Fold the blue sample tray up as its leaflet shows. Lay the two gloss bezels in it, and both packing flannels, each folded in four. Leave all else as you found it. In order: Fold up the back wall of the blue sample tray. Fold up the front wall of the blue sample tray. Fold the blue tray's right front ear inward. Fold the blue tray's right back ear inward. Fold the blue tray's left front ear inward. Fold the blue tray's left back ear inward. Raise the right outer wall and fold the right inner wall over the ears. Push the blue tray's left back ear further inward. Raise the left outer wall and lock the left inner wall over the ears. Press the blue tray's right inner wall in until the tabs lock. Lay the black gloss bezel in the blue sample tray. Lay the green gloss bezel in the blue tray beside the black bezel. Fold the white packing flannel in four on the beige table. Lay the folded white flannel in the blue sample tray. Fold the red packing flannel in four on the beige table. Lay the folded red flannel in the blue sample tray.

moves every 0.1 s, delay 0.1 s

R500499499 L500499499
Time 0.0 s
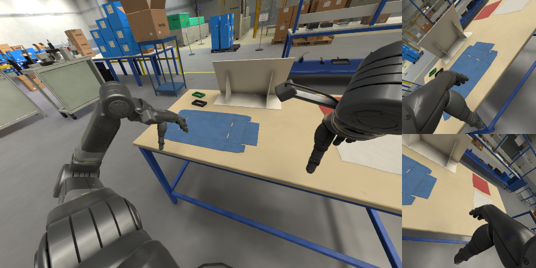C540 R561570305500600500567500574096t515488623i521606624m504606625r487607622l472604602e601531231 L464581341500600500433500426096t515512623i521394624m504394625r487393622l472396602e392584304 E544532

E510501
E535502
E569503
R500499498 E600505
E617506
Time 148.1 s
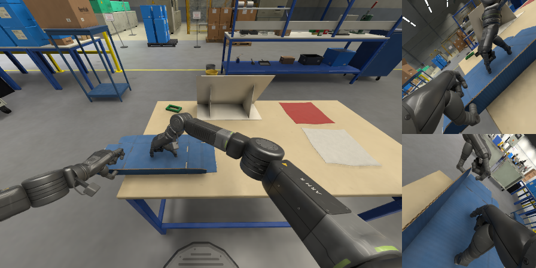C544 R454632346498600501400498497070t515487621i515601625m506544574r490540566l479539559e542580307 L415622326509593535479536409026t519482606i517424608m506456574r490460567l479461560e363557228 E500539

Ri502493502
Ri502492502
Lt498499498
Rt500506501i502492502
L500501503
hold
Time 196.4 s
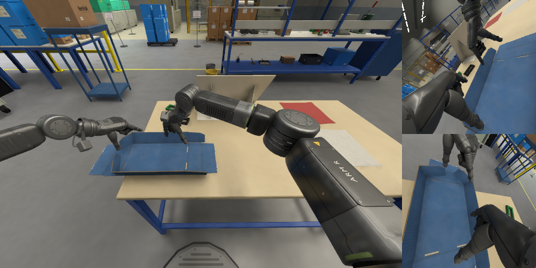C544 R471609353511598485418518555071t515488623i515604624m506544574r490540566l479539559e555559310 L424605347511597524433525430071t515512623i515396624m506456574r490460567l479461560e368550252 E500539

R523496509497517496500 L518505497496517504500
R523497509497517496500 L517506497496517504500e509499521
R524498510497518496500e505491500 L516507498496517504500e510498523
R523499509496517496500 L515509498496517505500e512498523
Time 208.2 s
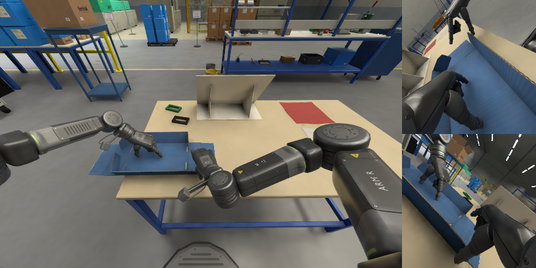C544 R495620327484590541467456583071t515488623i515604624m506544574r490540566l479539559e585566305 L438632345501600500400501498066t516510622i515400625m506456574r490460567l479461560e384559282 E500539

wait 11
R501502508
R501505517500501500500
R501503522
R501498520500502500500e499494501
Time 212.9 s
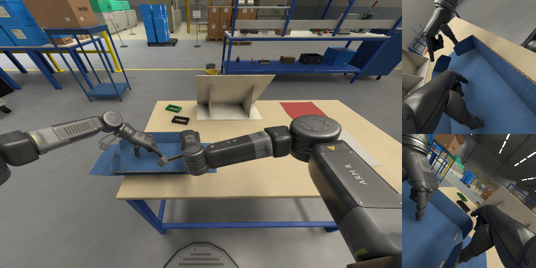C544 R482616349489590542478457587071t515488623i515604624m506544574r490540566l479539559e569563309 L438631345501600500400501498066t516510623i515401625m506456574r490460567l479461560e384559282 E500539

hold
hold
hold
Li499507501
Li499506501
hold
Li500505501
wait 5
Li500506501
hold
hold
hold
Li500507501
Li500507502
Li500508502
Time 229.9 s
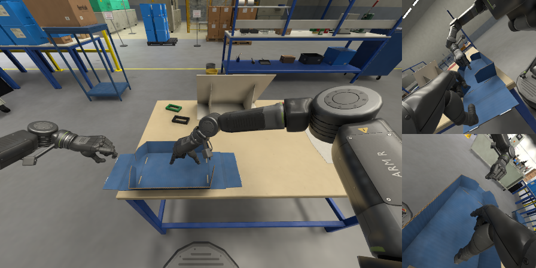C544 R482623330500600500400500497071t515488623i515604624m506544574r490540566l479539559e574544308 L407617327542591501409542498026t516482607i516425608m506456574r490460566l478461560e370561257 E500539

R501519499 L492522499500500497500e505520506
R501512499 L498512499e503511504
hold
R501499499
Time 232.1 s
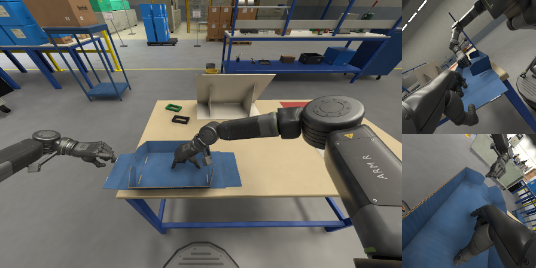C544 R482631330499600501400499497073t515486622i515604624m506544574r490540566l479539559e572550309 L403625328545589501411545498026t516482606i516425608m506456574r490460566l478461560e371568260 E500539

Rt500504501
hold
R503513499i500504498
Rt500505502
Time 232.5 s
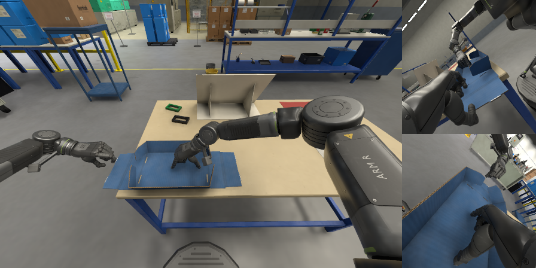C544 R482631330499600501400499497074t515485622i515604624m506544574r490540566l479539559e572550309 L403625328545589501411545498026t516482606i516425608m506456574r490460566l478461560e371568260 E500539

Rt499506502i500505498
R503514499
Rt499507502i500506498
L501501501
R502514499t499507502 L501509501
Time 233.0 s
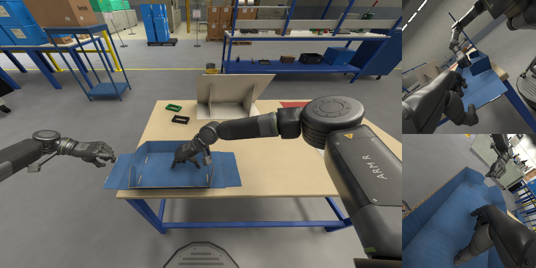C544 R482631330500600501400500497074t515486622i515606624m506544574r490540566l479539559e572550309 L403625328545589501411545498026t516482606i516425608m506456574r490460566l478461560e371568260 E500539

Rt499508502 L503517502500500499500e504514502
L504522502e506519503
Ri500502499 L504523502500499499500e506520503
Rt499509502i500501499 L504520501e504514503
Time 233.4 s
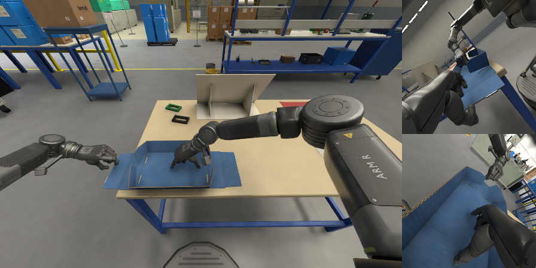C544 R482632330500600501400500497075t515486622i515608623m506544574r490540566l479539559e572550309 L404631328546589501411546498026t516482606i516425608m506456574r490460566l478461560e372572261 E500539

L506515501e503511502
Ri499500500 L510508501500500500500e502507500
Rt499510503i500499501 L513502501e500504498
Rt499509502i500498501 L515500501e500504497
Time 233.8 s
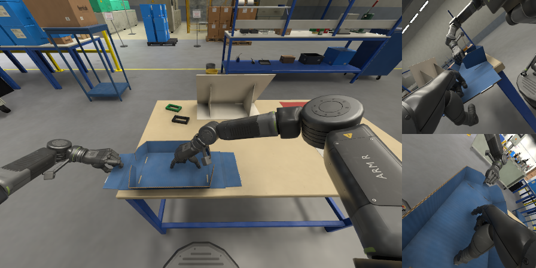C544 R482632330501600501400501497075t515486622i515609622m506544574r490540566l479539559e572550309 L407637328547588502412547497026t516482606i516425608m506456574r490460566l478461560e374577262 E500539

Rt498507501i500498501 L514498501e499504497
Rt498507501i500497501 L509496501e499502497
Rt498506501 L504492501e498500497
Ri500496501 L500486501
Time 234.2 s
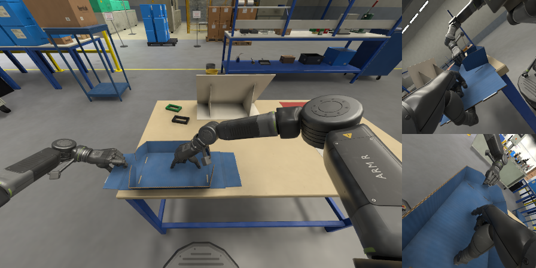C544 R482632330501600501400501497075t516486622i515609622m506544574r490540566l479539559e571550310 L411636328547588501412547497026t516482606i516425608m506456574r490460566l478461560e374578261 E500539

Ri500495502 L501481501
Ri500494502 L503476501
Rt497507501 L505473501
Ri500494502 L508471501
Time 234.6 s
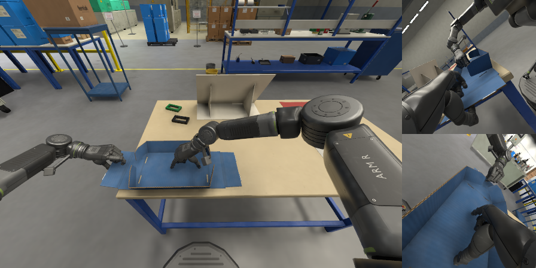C544 R482632330500600501400500497075t516486622i515608623m506544574r490540566l479539559e571550309 L411628328547588502412547497026t516482607i516425608m506456574r490460566l478461560e372576259 E500539

Rt497507501i500493502 L510472501t500499500
Ri500492502 L512475501500500501500
Ri500491502 L513477501500500502500
Ri500489503 L515479501500500505500t500499499
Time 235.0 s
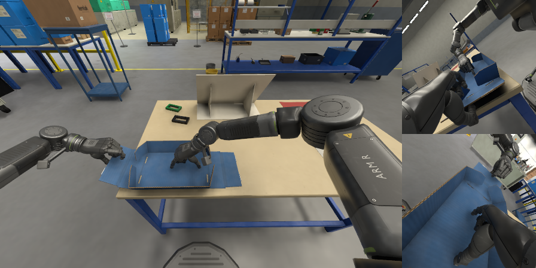C544 R482632330500600501400500497076t515485622i515608622m506544574r490540566l479539559e572550309 L415618328546589502411546497026t516482607i516425608m506456574r490460566l478461560e371573257 E500539

Ri500487504 L517481501500500507500
Ri501485505 L520482501500500509500
Rt497508502i501483505 L521484501499500509500
L523485502499500510500e501489507
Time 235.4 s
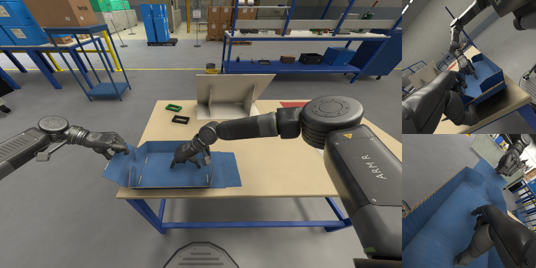C544 R482632330500600501400500497076t515485621i515607623m506544574r490540566l479539559e572550309 L421611328537593502407537497026t516482607i516425608m506456574r490460566l478461560e370569256 E500539

L522488502500500509500
L515492501500500506500
Rt497509502 L506497500500500503500
hold
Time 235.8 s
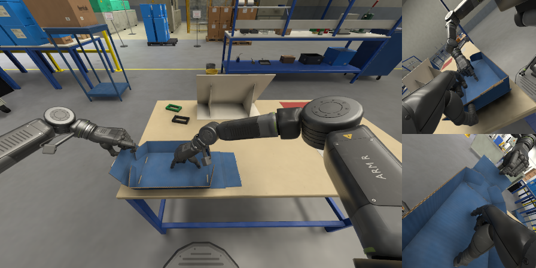C544 R482632330499600500400499498076t515484621i515606624m506544574r490540566l479539559e572551309 L427608329528596501404528497026t516482606i516425608m506456574r490460566l478461560e370566258 E500539

L501500501
Lt500499499
hold
hold
L501501502
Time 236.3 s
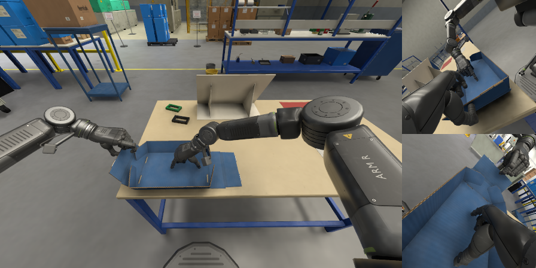C544 R482632330499600501400499498075t515484621i515606624m506544574r490540566l479539559e572550309 L427608329528596501404528497025t517481606i516425608m506456574r490460566l478461560e370566258 E500539

Rt496508502
hold
hold
Lt500500501
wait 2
Lt499500500
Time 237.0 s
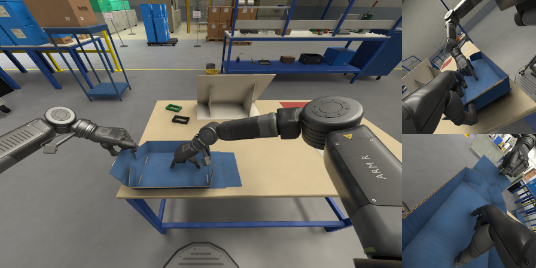C544 R482632330499600501400499498075t514484622i515605624m506544574r490540566l479539559e572550309 L427608329528596501404528497026t516481607i516425608m506456574r490460566l478461560e370566258 E500539

hold
hold
Rt497508501
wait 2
Rt494508501
hold
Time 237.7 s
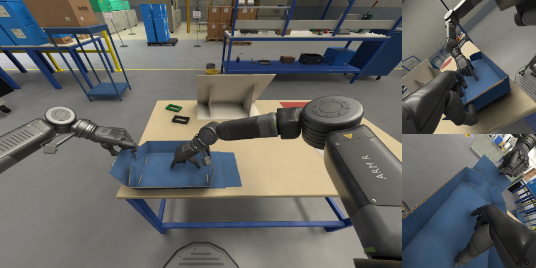C544 R482632330499600501400499498075t515485621i515606624m506544574r490540566l479539559e572550309 L427608329528596501404528497026t516481607i516425608m506456574r490460566l478461560e370566258 E500539

hold
Rt496508501
Rt497508501 Lt500501500
Rt498508501
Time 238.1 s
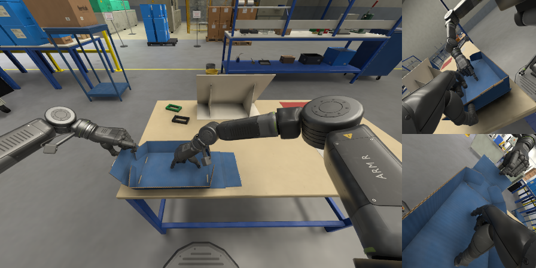C544 R482632330499600501400499498075t514485621i515606624m506544574r490540566l479539559e572550310 L427608329528596501404528497026t516481607i516425608m506456574r490460566l478461560e370566258 E500539

hold
Li500502500
L502499501500500502500i501505500
Rt498507501 L502499501500500504500
L502499501499500505500i501505500
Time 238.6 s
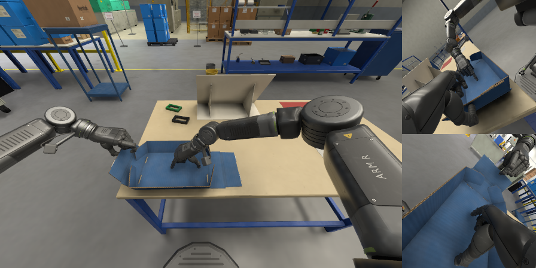C544 R482632330500600501400500498074t514486621i515605624m506544574r490540566l479539559e572550309 L427608329527596501404527497026t516483607i517427608m506456574r490460566l478461560e370566258 E500539

L501499501499500505500i500505500
L502499501500501505500i500505500
L502499501500501505500i500505500
L502499501500500506500i501505500
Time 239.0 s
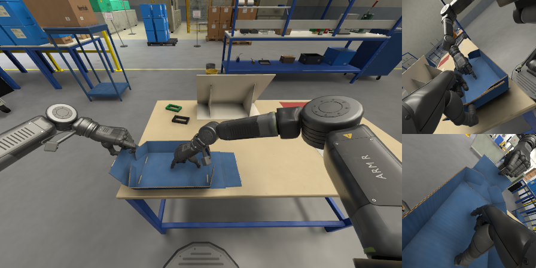C544 R482631330500600501400500498074t514486621i515605624m506544574r490540566l479539559e572550309 L427608329521598501402521497023t516483607i517433608m506456574r490460566l478461560e371565259 E500539

L501499501500500506500i501505500
Li501505500
Li500505500
Rt499507502 Li500505500
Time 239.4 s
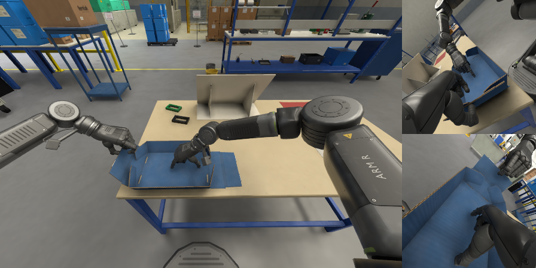C544 R482631330500600501400500498074t514486621i515605624m506544574r490540566l479539559e572550309 L427608329514599501401514498020t516483607i518439608m506456574r490460566l478461560e371565260 E500539

Li500505500
Li501505500
Li501505500
Ri501487503 Lt500497499i500501498
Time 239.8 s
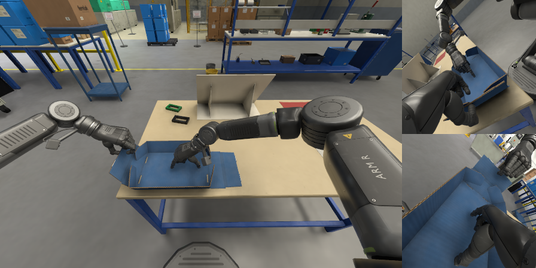C544 R482631330499600501400499497074t514485621i515605624m506544574r490540566l479539559e572550309 L427608329514599501401514498017t516483607i519445608m506456574r490460566l478461560e371565260 E500539

Rt499508502 Lt500493499i500503497m500500497r500500497l501500498
Lt500489498i501506495l501500497
Rt499507501 Lt501490498i502507496m500500497r500500497
Lt501491497i501508497m500500497r500500497l501500497
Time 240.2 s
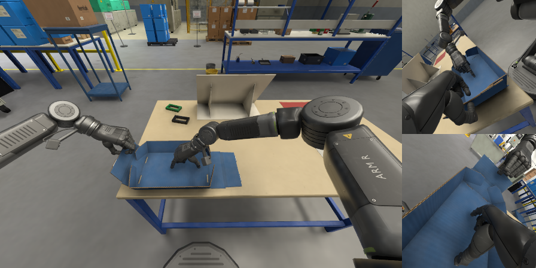C544 R482631330499600501400499498074t515486622i515605624m506544574r490540566l479539559e572550309 L427608329514599501401514498008t516476606i520450605m506456572r490460564l479461558e371565260 E500539

Lt502491497i501507498m500500497r500500497
Lt501491498i500507498m500500497r500500497l500500498
Rt498507502 Lt501491496i501508496m500500497r500500497l500500498
Li502509494m500500497l500499498
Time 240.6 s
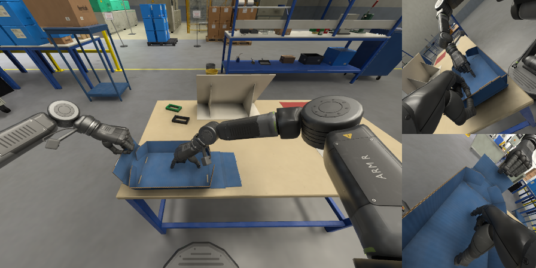C544 R482631330500600501400500498074t515486621i516605624m506544574r490540566l479539559e572550309 L427607329514599501401514498000t517468606i520454605m506456568r490460561l479461555e371565260 E500539

Lm500500497r500499498l500499498
Lm500500497r500499498l500499498
Rt499507501
Ri500487503 Lm500499498r500499499l500499499
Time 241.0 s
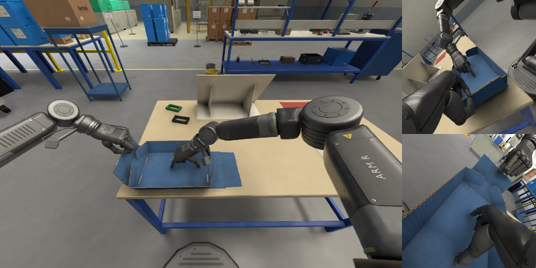C544 R482631330499600501400499498074t514485622i515605624m506544574r490540566l479539559e572550310 L427607329514599501401514498000t517467607i520453606m506456564r490459557l479460552e371565260 E500539

hold
Rt499507501
Rt499507502 Lr499499499
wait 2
Rt499508502
Rt499507501
hold
Ri501486503
hold
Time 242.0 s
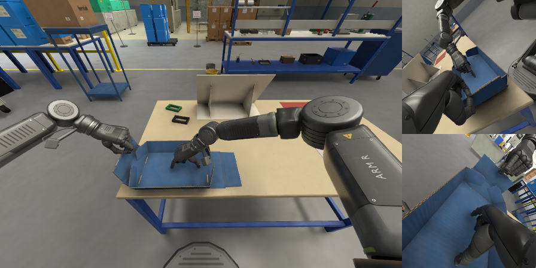C544 R482631330500600501400500497074t514486621i515605623m506544574r490540566l479539559e572550310 L427607329514599501401514498000t517467607i520453606m506455562r490458556l478459551e371565260 E500539

Lt500494495r500499500l500499500
hold
Ri501486504
hold
Li503511492
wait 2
Rt499506501 L509501500499500506500
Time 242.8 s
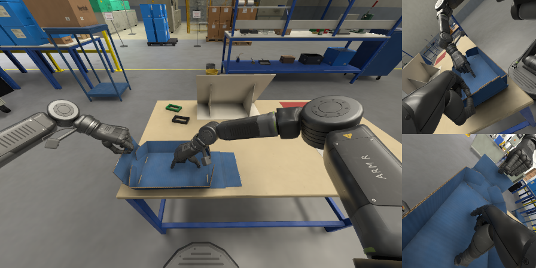C544 R482631330500600501400500497073t514486621i515605624m506544574r490540566l479539559e572550310 L427607329514599501401514498000t517467607i520453606m506455562r490457556l478458551e371565260 E500539

L517501500499500512500
L524501500499500517500
L526502500499500518500
L526504500499500519500
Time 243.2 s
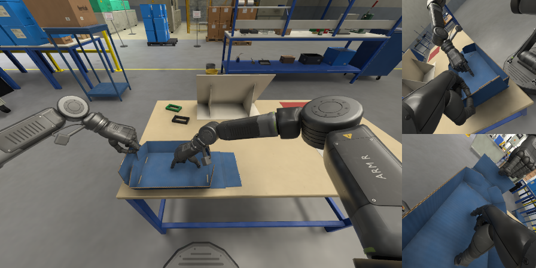C544 R482632330500600501400500497073t515486621i515605624m506544574r490540566l479539559e572550309 L432606329499600500400499497000t517467607i520453606m506455562r490457556l478458551e373563264 E500539

L525506500499500519500
L523508500499500519500
L520509500500500519500e519494526
L515511500500500518500e518494523
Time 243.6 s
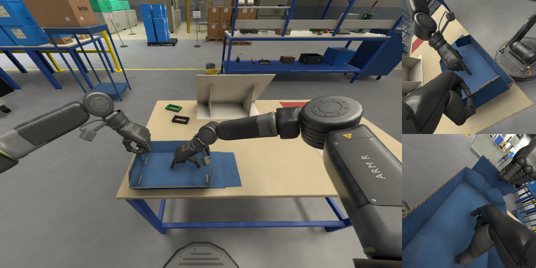C544 R481632330500600501400500497073t515486621i515605624m506544574r490540566l479539559e571550310 L440607330475597499403475497000t517467607i520453606m506455562r490457556l478458551e378561274 E500539

L509511500500500516500t499494495i503512490e514494518
Ri500486503 L504510500499500510500
hold
hold
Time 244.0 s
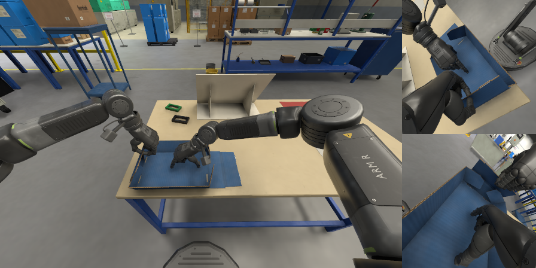C544 R481631330500600501400500497073t514486621i515605624m506544574r490540566l479539559e571550309 L443608329458591499409458497000t517467607i520452606m506455562r490457556l478458551e384558282 E500539

Rt500506501 L498505500
hold
hold
hold
hold
hold
hold
Lt498495496
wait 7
Rt501506501
hold
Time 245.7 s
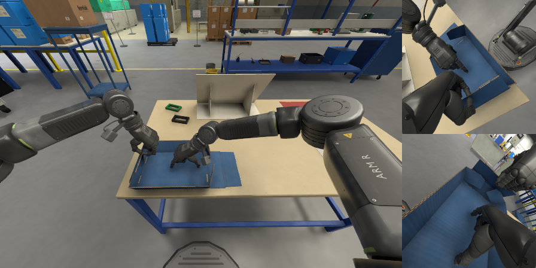C544 R481631330500600501400500497073t515486621i515606623m506544574r490540566l479539559e571550309 L443609329457590499410457497000t517467607i520452606m506455562r490457556l478458551e384558282 E500539

hold
Ri501486504
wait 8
L499506500
L497511499499501504500
L494516499499501509500
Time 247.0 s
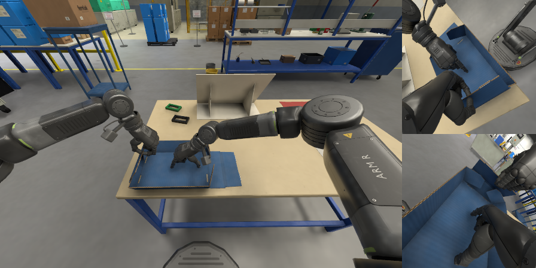C544 R481631330500600501400500497073t515486621i515605624m506544574r490540566l479539559e571550309 L443609329457590499410457497000t517467607i520452606m506455562r490457556l478458551e384558282 E500539

L492517499499501511500
L491515500499500509500
Ri500486503 L491512500500500506500
L491512500
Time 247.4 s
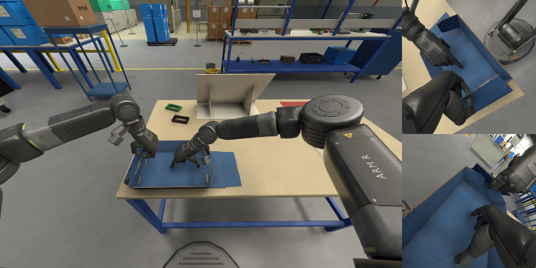C544 R481631330500600501400500497073t515486621i516605624m506544574r490540566l479539559e571550309 L440612329447585498415447498000t516467607i520451607m506455562r490457556l478458551e386559284 E500539

L492511500499501501500t498496497i503514488
Rt501506502 L492511500
L493511500
Rt501507502 L494510500
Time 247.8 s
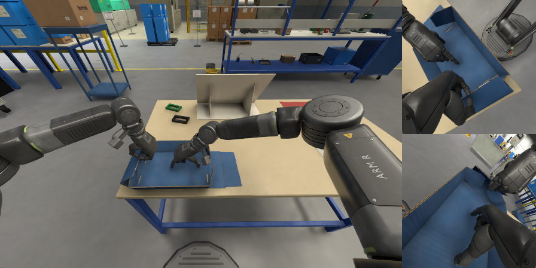C544 R481631330500600501400500497073t515486621i515605624m506544574r490540566l479539559e571550309 L436615329444583498417444498000t516467607i520451607m506455562r490457556l478458551e385560283 E500539

hold
hold
hold
hold
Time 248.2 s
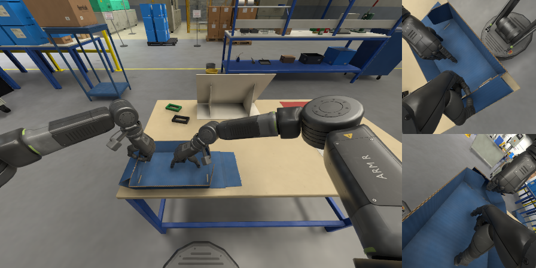C544 R481631330499600501400499497073t515486622i515605624m506544574r490540566l479539559e572550309 L434617329444583498417444498000t516467607i520451607m506455562r490457556l478458551e384560282 E500539

hold
Rt501507501
hold
hold
Rt501507502
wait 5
Rt501506501
hold
hold
Rt501507502
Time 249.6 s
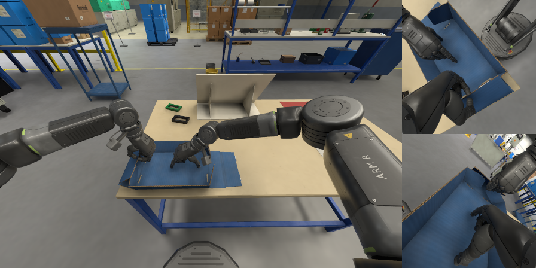C544 R481631330499600501400499497074t515486621i515605624m506544574r490540566l479539559e572550309 L434617329444583498417444498000t516467607i520451607m506455562r490457556l478458551e384560282 E500539

hold
hold
hold
Rt501507501
Rt501506501
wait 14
L498497500500501493500t499493496i504516484
L494492500500501487500t500492496i504515487
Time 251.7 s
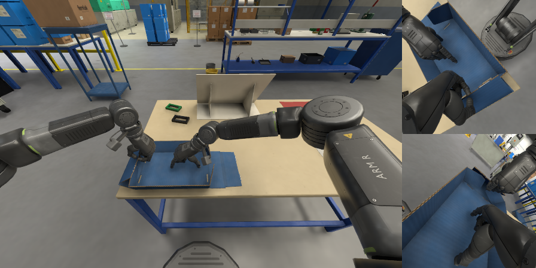C544 R481631330499600501400499497074t515486621i515605624m506544574r490540566l479539559e572550309 L434617329444583498417444498000t516467607i520451607m506455562r490457556l478458551e384560282 E500539

L486489500499500482500t500497499i501506496
L481490500499500480500t500501500i500499501
L477493500499500478500i500498501
L477496500500500478500t500503500i500497501
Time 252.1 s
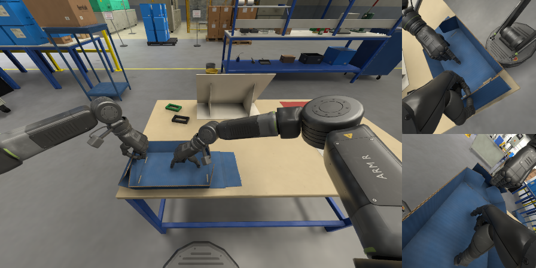C544 R481631330499600501400499497074t515486621i515605624m506544574r490540566l479539559e572550309 L430614329461592499408461498000t517467608i520452607m506455562r490457556l478458551e378561274 E500539

L479498501500500478500t500503500i500497501
L483498501500500479500
L487496501500500481500t500506500i498489500m500501504r500501502l501502502
L491492501500500483500t500502499i498492499m500501506l501502503e494499487
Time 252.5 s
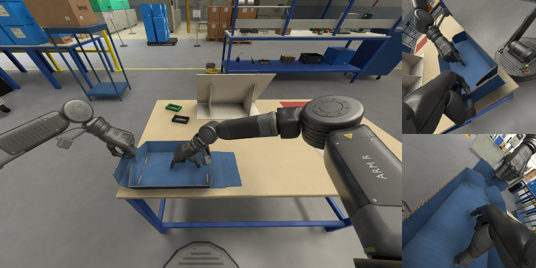C544 R482631330499600501400499497074t515486621i515605624m506544574r490540566l479539559e572550309 L423613329489599499401489498004t516471608i520448608m506455562r490457556l478458551e372563263 E500539

L493487501500499487500t500506499i498489499m500500506r500502506l501503504
L493483500500498489500t500503499i499494500m500500506r500501504l500501505
L489482498501498490500t500508500i499491500m500500505
L482483496501498488500t500505500i499495500m500500504r500500502l500499503
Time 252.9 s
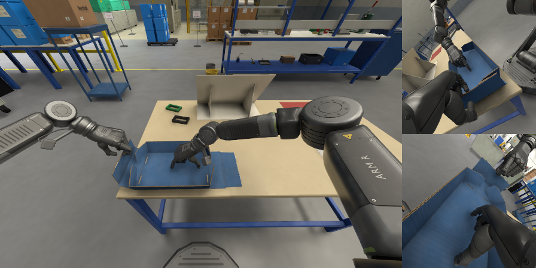C544 R482632330499600501400499497074t515486621i515605624m506544574r490540566l479539559e572551309 L421609329508600500400508497015t516477607i518436608m506456570r490459561l478461556e370563259 E500539

L476489496501498487500t499509504i499491500r500500502l501500502
L473497495500497487500t499505503i499495500r500500502
L473505496500497487500t499508508i499491501m500500501r500500502
L473511496500497487500t499505506r500500502
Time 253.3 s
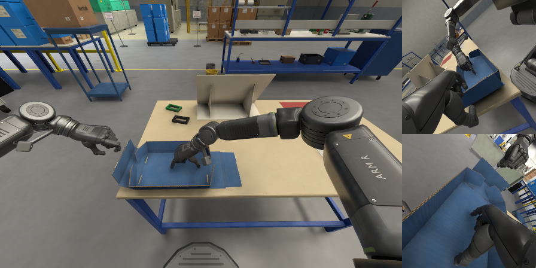C544 R482631331499600501400499497073t515486621i515605624m506544574r490540566l479539559e572551309 L413604327525597502403525494029t516485609i516427608m506456573r490459564l479461559e368563253 E500539

L477517497500498487500t500507510i499492506
L480520498500498488500t499502505
L486519499500498490500t499501501
L491516500500498493500t499498496
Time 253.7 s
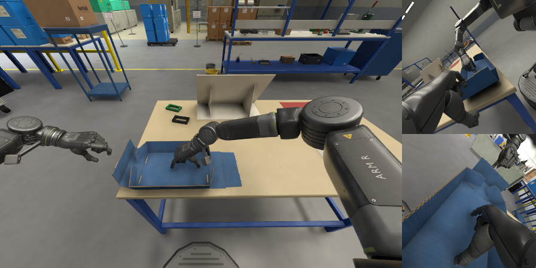C544 R482631331499600501400499497073t515486621i515605624m506544574r490540566l479539559e572551309 L404610325541591504409541491041t515493620i515418613m506456574r490459566l479461559e367565250 E500539

L496509500500499496500t501497494
hold
hold
Ri500486503 L502500501t500500499
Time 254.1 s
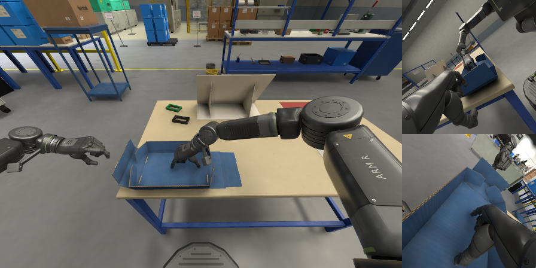C544 R482631330499600501400499497073t515486621i515605624m506544574r490540566l479539559e572551309 L402614325547588505413548490038t515489614i515417614m506456574r490459566l479461559e368567251 E500539

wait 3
Rt500506502
hold
hold
Rt500507502
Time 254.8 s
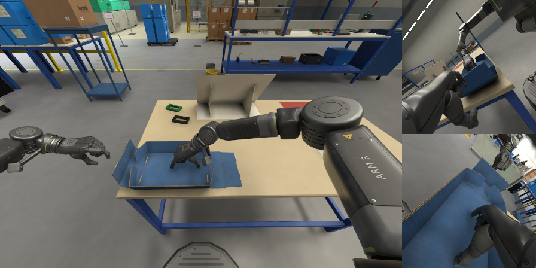C544 R482631330499600501400499497074t515485621i515604624m506544574r490540566l479539559e572551309 L402614325547588505413547490037t515489613i515417614m506456574r490459566l479461559e368568251 E500539

hold
Rt501507501
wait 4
Li500500501
Lt500503504i500496505m499500507r500501502l500500501
Lt502510509i502488510m499494526r500504515l501502509
